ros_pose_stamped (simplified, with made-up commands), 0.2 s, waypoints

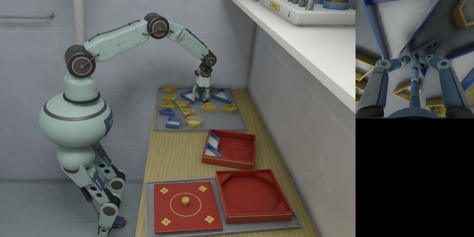R 560 294 37, -7 15 -99, 100 -3 -7, 22, tips 0 -19 146, 17 9 147, -16 9 146. Base. Camera 392 -1236 773, 2 87 -50, 100 -1 1
pose: {position: {x: 0.5598, y: 0.2944, z: 0.0373}, orientation: {x: -0.717, y: -0.692, z: -0.028, w: 0.079}}
gripper: {position: 0.0217}
thumb: {thumb_x: 0.0000, thumb_y: -0.0186, thumb_z: 0.1462}
index: {index_x: 0.0167, index_y: 0.0092, index_z: 0.1468}
middle: {middle_x: -0.0163, middle_y: 0.0094, middle_z: 0.1464}
base: {forward: 0.0000, left: 0.0000, turn_left: 0.000}

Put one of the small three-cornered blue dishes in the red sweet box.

pose: {position: {x: 0.5594, y: 0.2943, z: 0.0339}, orientation: {x: -0.718, y: -0.691, z: -0.029, w: 0.078}}
thumb: {thumb_x: 0.0000, thumb_y: -0.0184, thumb_z: 0.1462}
index: {index_x: 0.0160, index_y: 0.0091, index_z: 0.1468}
middle: {middle_x: -0.0156, middle_y: 0.0093, middle_z: 0.1463}
